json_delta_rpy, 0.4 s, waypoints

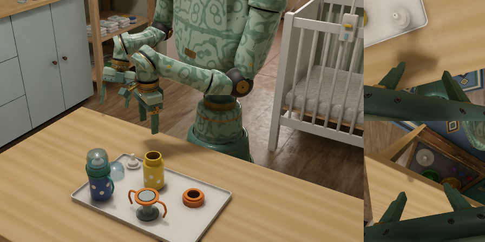R 368 -152 47, 35 18 -92, -85 47 -23, 78. L 383 103 88, 0 0 -100, -14 -99 0, 78. Base. Camera 979 1089 763, -51 -70 -50, -81 59 1

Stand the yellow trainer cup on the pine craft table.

{"right": {"position": {"x": 20.0, "y": 45.2, "z": 16.4}, "rotation": {"roll": -16.6, "pitch": -17.4, "yaw": 36.2}}, "left": {"position": {"x": 25.5, "y": 47.8, "z": 22.2}, "rotation": {"roll": 0.3, "pitch": -0.3, "yaw": -7.3}}, "base": {"forward": 0.2, "left": 0.0, "turn_left": 0.0}}
